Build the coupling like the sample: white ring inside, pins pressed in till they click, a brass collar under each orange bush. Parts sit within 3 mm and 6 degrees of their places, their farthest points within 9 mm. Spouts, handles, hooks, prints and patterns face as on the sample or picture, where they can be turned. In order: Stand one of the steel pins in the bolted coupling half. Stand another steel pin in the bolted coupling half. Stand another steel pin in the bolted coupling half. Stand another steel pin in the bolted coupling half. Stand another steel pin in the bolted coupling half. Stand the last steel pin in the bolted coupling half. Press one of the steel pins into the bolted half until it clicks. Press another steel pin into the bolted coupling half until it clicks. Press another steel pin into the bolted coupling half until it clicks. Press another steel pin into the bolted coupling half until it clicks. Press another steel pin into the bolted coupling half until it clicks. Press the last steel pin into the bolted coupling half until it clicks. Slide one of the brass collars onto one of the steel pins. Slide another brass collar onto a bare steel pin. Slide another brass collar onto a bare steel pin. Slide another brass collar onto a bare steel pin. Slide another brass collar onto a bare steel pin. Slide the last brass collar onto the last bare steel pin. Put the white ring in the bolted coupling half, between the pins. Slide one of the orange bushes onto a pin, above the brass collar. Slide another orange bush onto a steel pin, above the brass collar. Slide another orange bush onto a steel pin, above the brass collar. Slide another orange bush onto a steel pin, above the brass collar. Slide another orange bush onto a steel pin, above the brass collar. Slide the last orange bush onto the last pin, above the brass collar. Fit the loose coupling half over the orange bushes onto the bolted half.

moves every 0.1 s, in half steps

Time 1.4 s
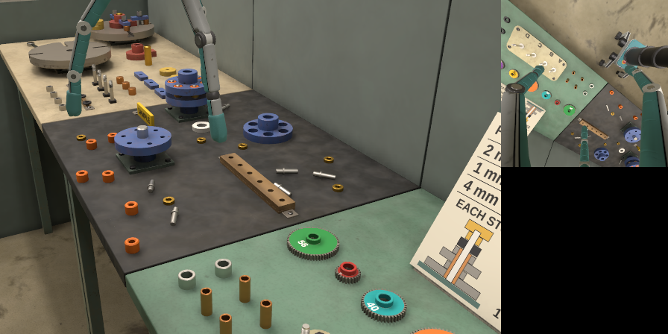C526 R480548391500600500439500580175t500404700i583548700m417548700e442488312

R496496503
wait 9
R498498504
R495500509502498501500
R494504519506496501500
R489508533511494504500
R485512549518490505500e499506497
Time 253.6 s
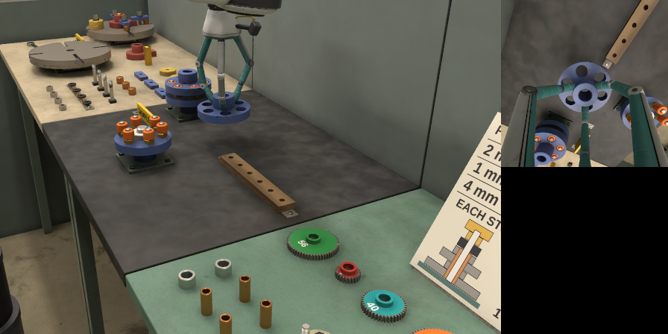C526 R487601547501600501412501452041t500473698i525514699m478514698e500523455

R470454463e509486471
Re504490489
Ri439464460m557464462
hold
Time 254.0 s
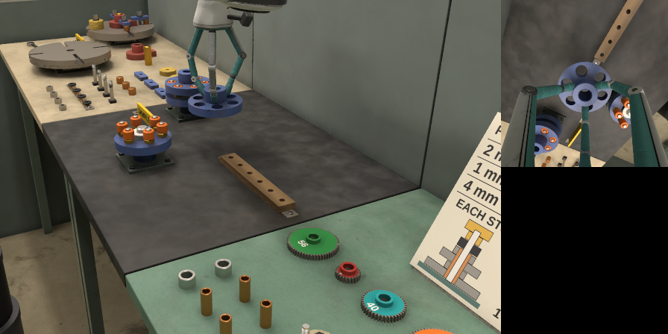C526 R484596542500600500412500452041t500473698i525513699m478514698e502521452

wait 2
R496490500
R496492500
hold
R494494499
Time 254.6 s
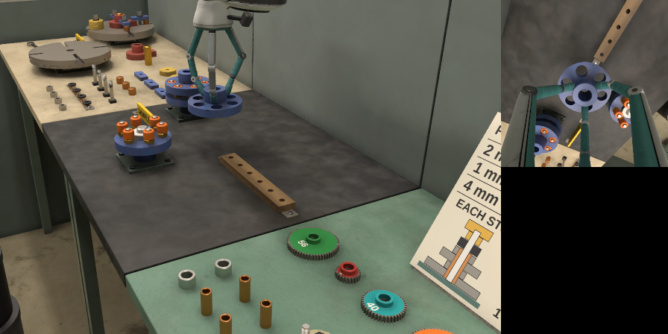C526 R484597542500600500412500452041t500473698i525514699m478514698e501521452

hold
hold
hold
hold
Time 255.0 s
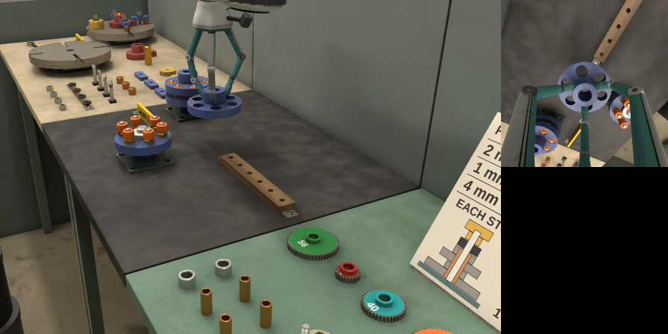C526 R483597542500600500412500452041t500473698i525514699m478514698e501521452

R497488501t500549478i439465460m557463462 B496501500
B485502501
B474504501
B472504501
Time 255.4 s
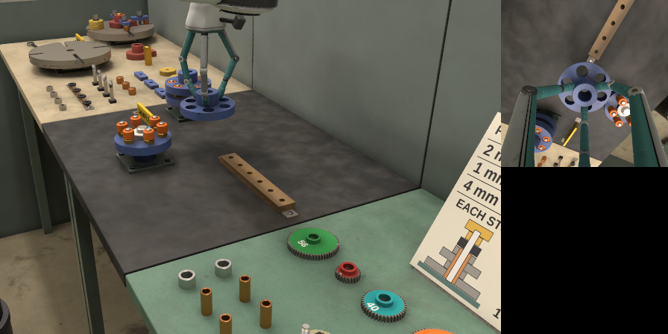C526 R480597539500600500412500452041t500473698i524514699m477513698e497521449

R490486497 B482503501
Ri440463460m559464461
hold
hold
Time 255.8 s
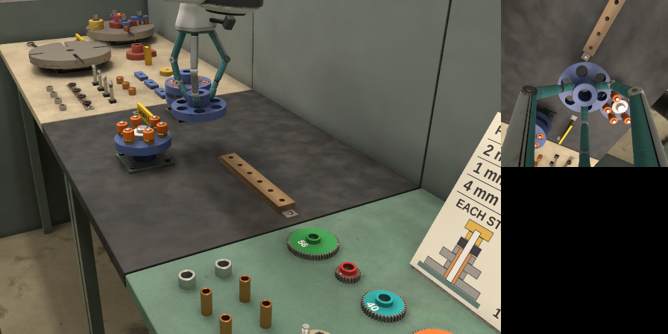C526 R475597537500600500412500452041t500473698i524514699m477513698e493522447

hold
hold
hold
hold
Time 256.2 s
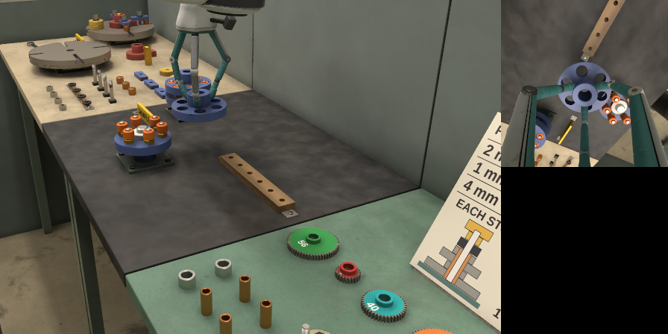C526 R475597537500600500412500452041t500473698i524514699m477513698e494521447

hold
hold
R480476491500494500500
R459466484500484500500
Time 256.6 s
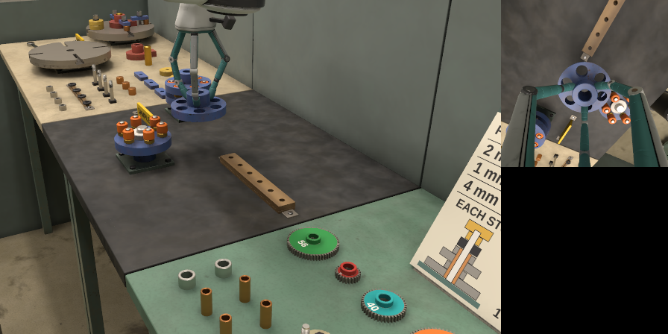C526 R475597536500600500412500452041t500473698i524514699m477513698e494521447

R420460467500468500500
R387464452500454500500
R365472442500446500500
R362480440500444500500
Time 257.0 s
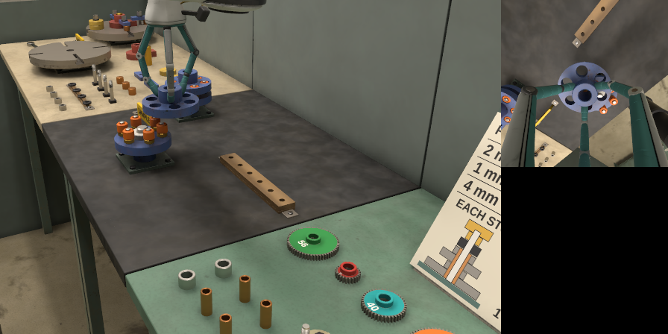C526 R458592529500600500427500432041t500473698i524514699m477513698e494520445

R387498452500454500500e499506502
R421516466500468500500e497510505
R458518481e498512499
R480510491497492501500e500510496
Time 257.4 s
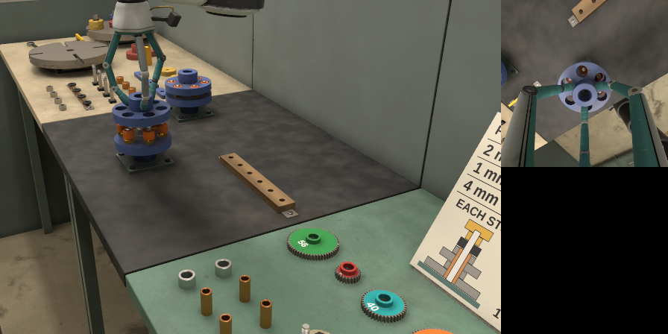C526 R446595524500600500440500420041t500473698i524514699m477513698e494522446

R492498498e501504494
Re502498496
R497492501500500500500
hold
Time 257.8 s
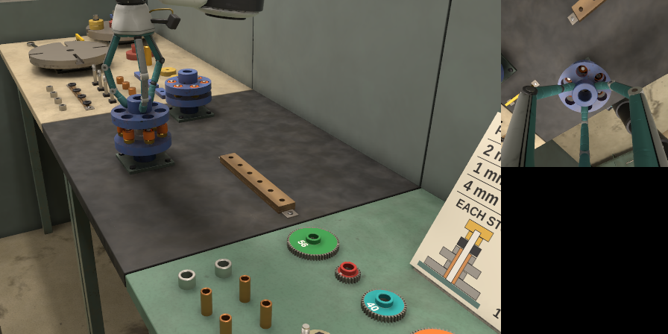C526 R446596524500600500441500420041t500473698i524514699m477513698e493523446

hold
R496490500499506497500
R496494500499512497500
R496500500
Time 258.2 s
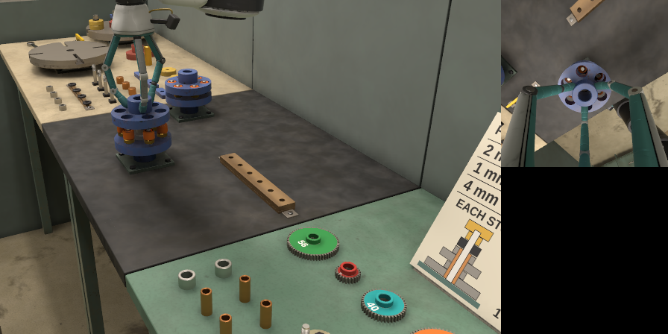C526 R446596524501600499438500422041t500473698i524514699m477513698e493523447

R497504501498508499500
R498506499
R496506500
R496508500
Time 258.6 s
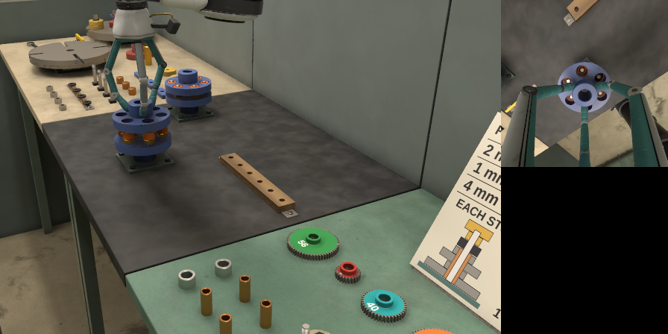C526 R446599524501600499436499423041t500473698i524514699m477513698e493524447

R496512500
R496518498t500548479i439463459
R496522498
R496518500
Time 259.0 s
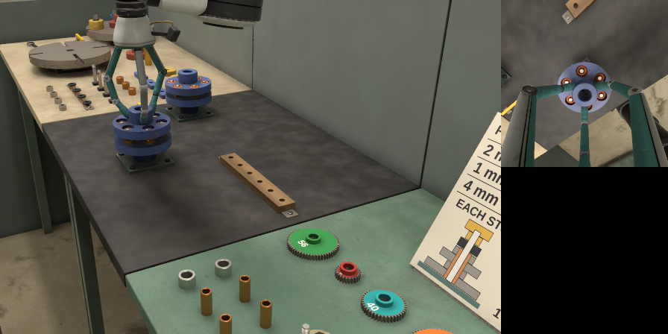C526 R446602524501600499436499423041t500473698i524514699m478513698e493526447

hold
hold
hold
R497490501
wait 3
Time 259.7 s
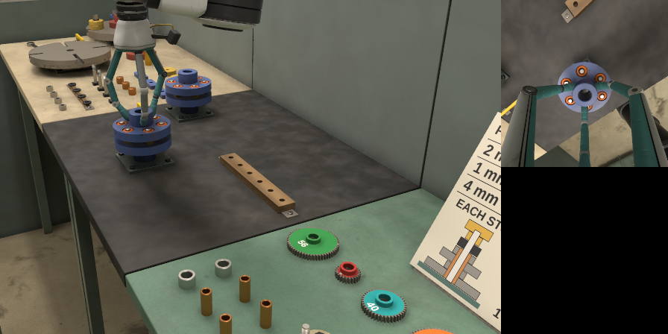C526 R446603524501600498436499423041t500473698i524514699m478513698e493527447

R496490500
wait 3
Rt500546481i441465462m555465464
R496500500t500523493i469481487m529481487
R496502500t500499500i500500501m500500501
Ri501500500m499500500
R498502499t500499500i501501500m499501500
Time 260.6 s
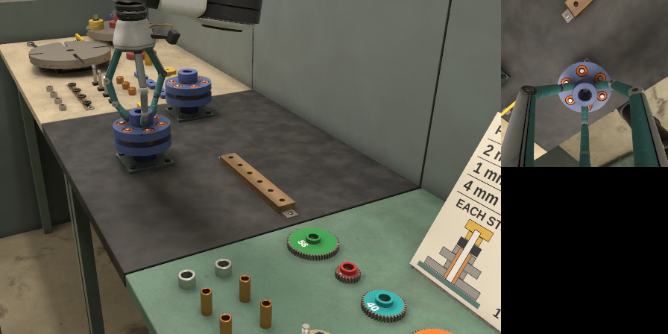C526 R446603524501600499436500423046t500470698i527515699m476515699e493527447

R498504499t500499500m499500500
Rt500498500i501501500m498501500
Rt500497500i502501500m497501500
Rt500498500m498501500
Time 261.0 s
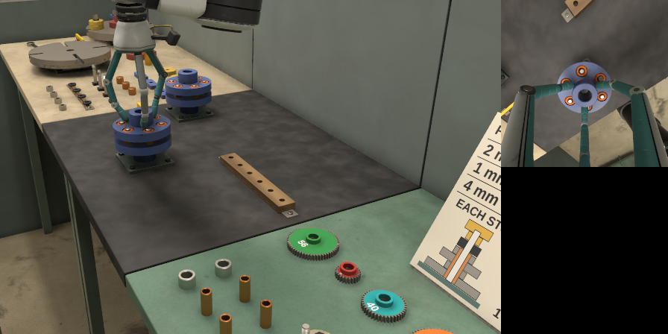C526 R446604524501600499436499423051t500468698i529516699m473516699e493527447

Rm497502500
Rt500499501
R496486500t500493501i505503500m493504500
R496468500t500490501i509505501m491505501
R496446500t500491500i508505500m491505500
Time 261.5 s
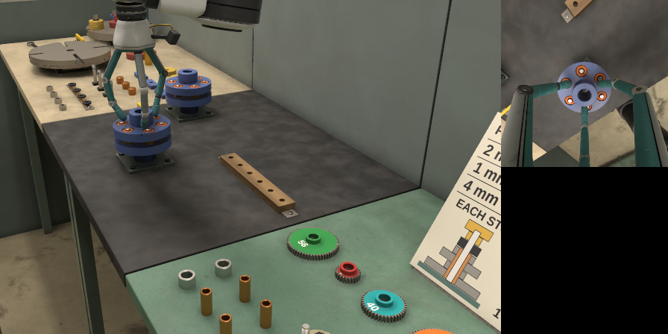C526 R446603524501600499436499423066t500461699i534519700m466520699e493527447

R494432499t500499500i501501500m499500500
R486420492t500497500i503502500m497501500
R474414486t500492500i507504500m493504500
R460410481t500491500
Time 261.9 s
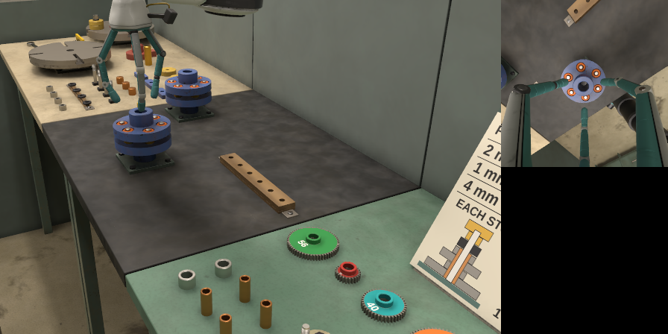C526 R444592523501600499436500423079t500454699i540523700m460523699e493521447

R450410475
R448418474i502501500
R452430476
R464450483
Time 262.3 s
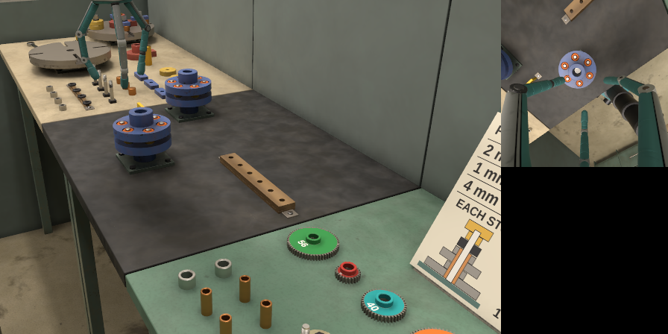C526 R437579519501600499436500423089t500449699i544525700m456525699e493514449

hold
hold
hold
hold
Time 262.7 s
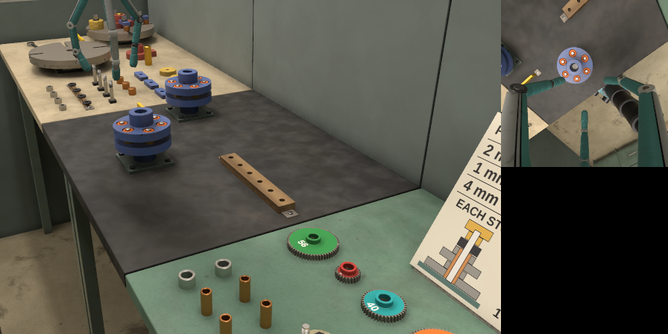C526 R435575518501600499436500423089t500449699i544526700m456525699e493512450

hold
hold
hold
hold
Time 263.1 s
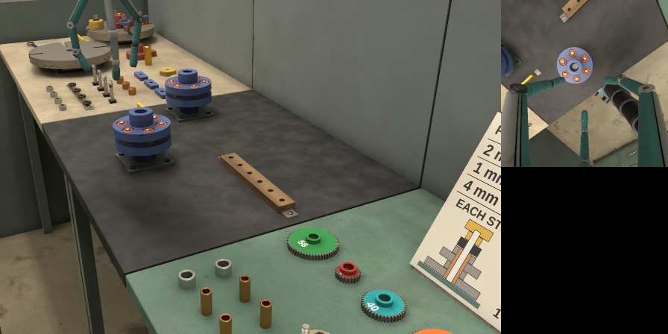C526 R435575518501600499436499423089t500449699i544526700m456525699e493512450

hold
hold
hold
hold
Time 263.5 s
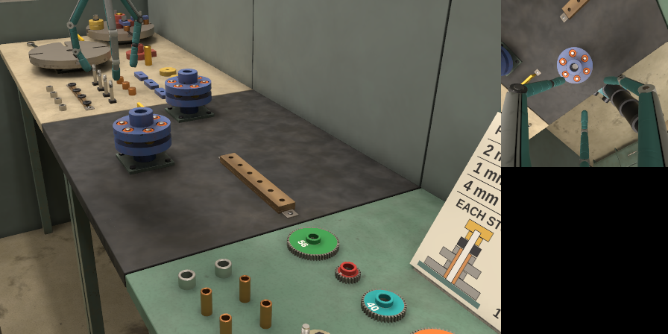C526 R435575518501600499436499423089t500449699i544526700m456525699e493512450

done
